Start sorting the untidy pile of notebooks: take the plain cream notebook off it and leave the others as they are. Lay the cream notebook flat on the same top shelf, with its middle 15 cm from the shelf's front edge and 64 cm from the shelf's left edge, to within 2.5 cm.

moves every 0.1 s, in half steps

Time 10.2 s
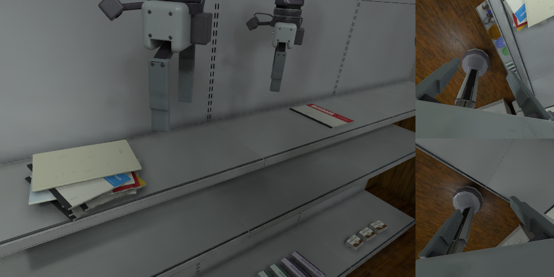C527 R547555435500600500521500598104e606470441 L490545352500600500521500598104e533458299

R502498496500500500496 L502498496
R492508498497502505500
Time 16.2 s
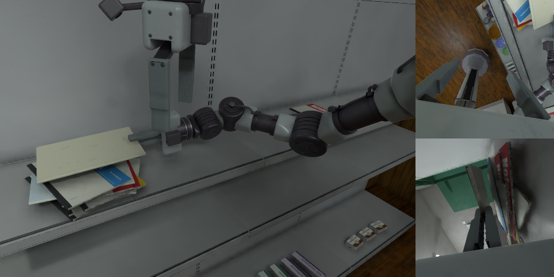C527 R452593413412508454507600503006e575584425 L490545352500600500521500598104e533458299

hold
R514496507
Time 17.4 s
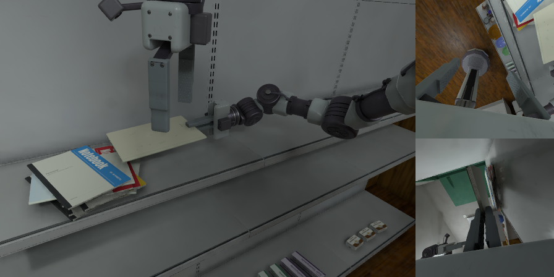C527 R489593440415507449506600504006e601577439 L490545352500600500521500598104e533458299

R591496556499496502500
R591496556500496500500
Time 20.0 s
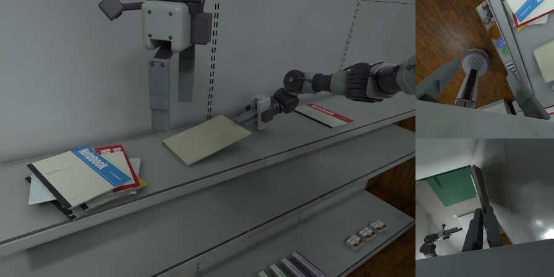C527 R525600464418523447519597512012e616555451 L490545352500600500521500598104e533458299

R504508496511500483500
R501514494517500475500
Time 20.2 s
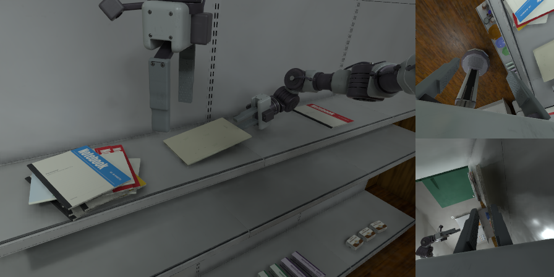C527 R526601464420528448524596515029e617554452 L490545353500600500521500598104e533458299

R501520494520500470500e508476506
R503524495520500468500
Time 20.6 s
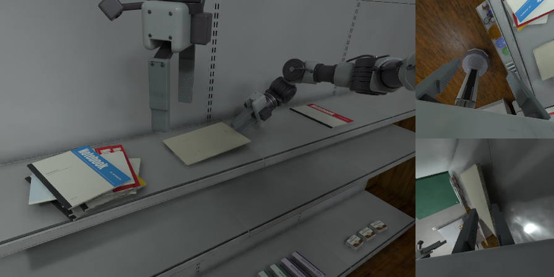C527 R525606464428552453543586528028e618550453 L490545352500600500521500598104e533458299

R509510500511500483500
R516500504
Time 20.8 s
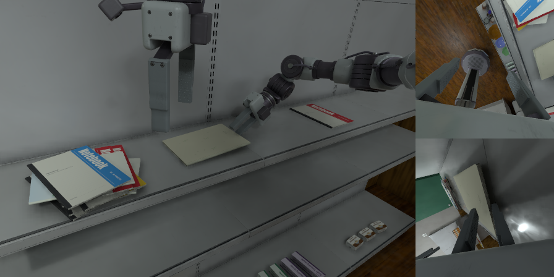C527 R525608464432559456549581532028e618548454 L490545352500600500521500598104e533458299

R523492507
R527484509499500502522
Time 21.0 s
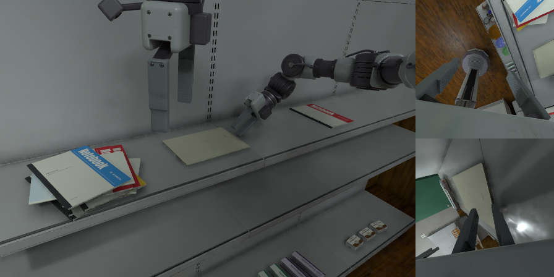C527 R527608465433559456550581532028e619547454 L490545352500600500521500598104e533458299

R530460511
R534432512502500501540
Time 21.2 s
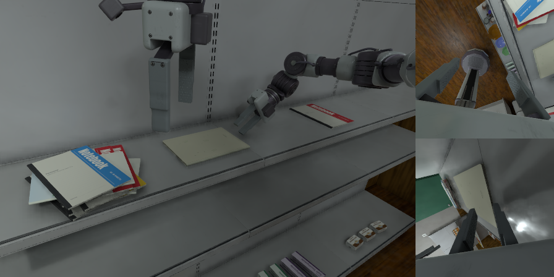C527 R529606467432559455549581532034e620545454 L490545353500600500521500598104e533458299

R530410511502500501540
R524406505500500500540e512458508
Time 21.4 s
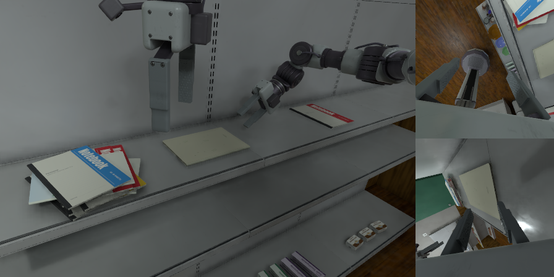C527 R533596469432559456549581532055e623542454 L490545353500600500521500598104e533458299

R512416499500500500540e509454509
R504432496500500500540e505460507
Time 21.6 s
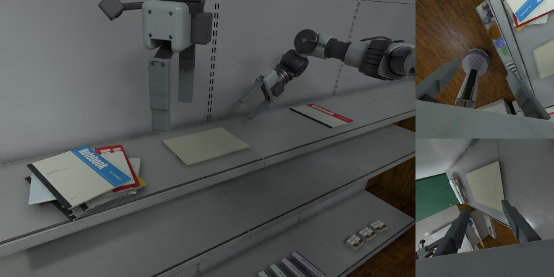C527 R534587470432559456549581532073e624538455 L490545352500600500521500598104e533458299

R503460495e499476506
Re495488506
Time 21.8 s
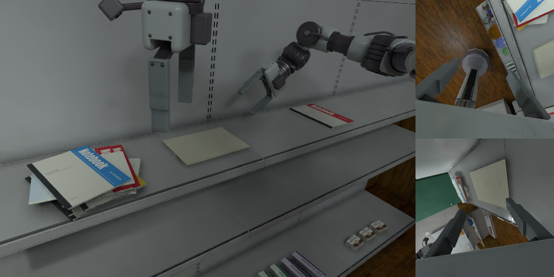C527 R534583470432559456549581532091e625536455 L490545352500600500521500598104e533458299

hold
R503498495
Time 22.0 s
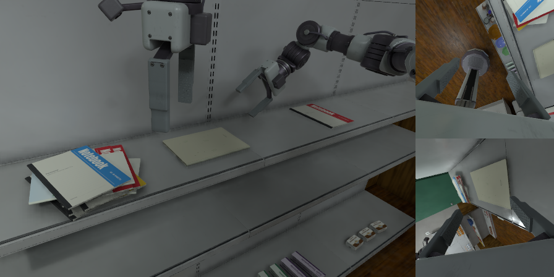C527 R534583470432559456549581532104e624536455 L490545352500600500521500598104e533458299

hold
hold
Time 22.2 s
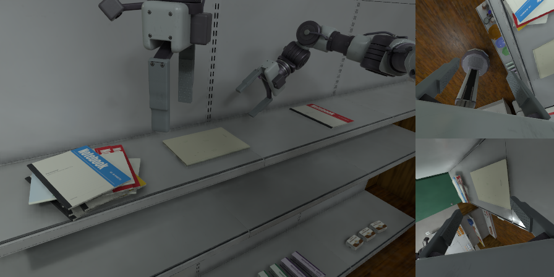C527 R534583470432559456549581532104e625536455 L490545353500600500521500598104e533458299

hold
hold
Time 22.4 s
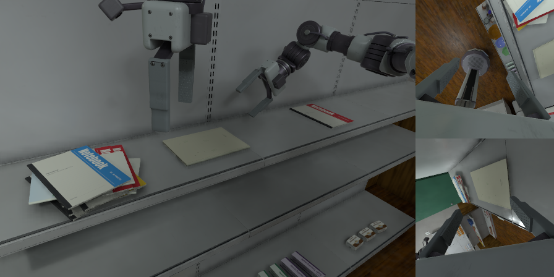C527 R534582470432559456549581532104e625536455 L490545352500600500521500598104e533458299

hold
hold
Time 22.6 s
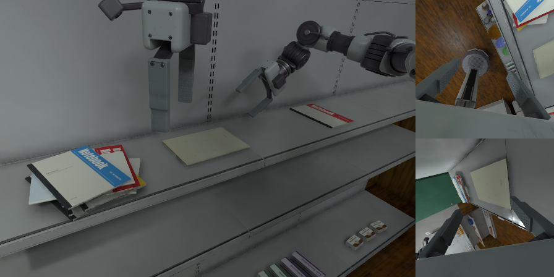C527 R534583470432559456549581532104e625536455 L490545352500600500521500598104e533458299

hold
hold
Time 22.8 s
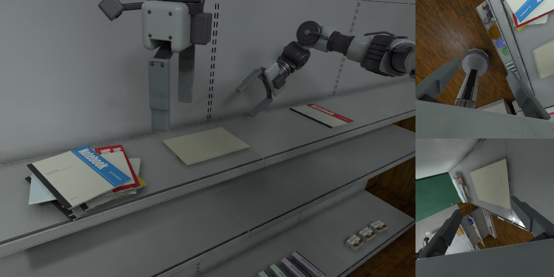C527 R534583470432559456549581532104e625536455 L490545352500600500521500598104e533458299

hold
hold
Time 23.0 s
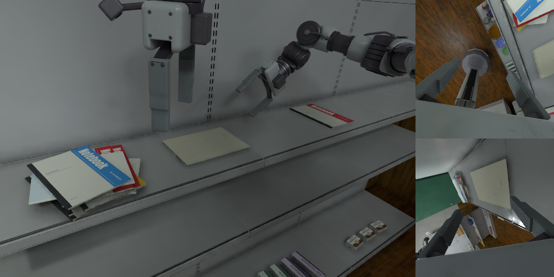C527 R534583470432559456549581532104e625536455 L490545352500600500521500598104e533458299

done
